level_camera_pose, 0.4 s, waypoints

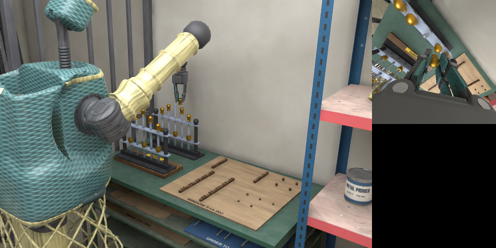R -30 589 2097, 0 100 -1, 99 0 -17, 20. Base. Camera 915, 0 33 94, 100 0 0
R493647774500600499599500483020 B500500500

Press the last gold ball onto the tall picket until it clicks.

R486646785500600499599500483000
